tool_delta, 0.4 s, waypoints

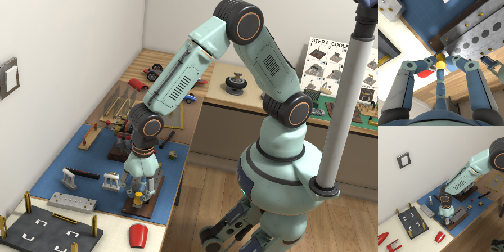R -45 769 846, -1 100 0, 97 1 25, 22, tips 0 -19 147, 16 9 147, -17 9 147. Base. Camera 851, 7 52 85, 99 -14 0

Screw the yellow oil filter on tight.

R500501504500500498483t500513495i487493494m514493493 B500500500
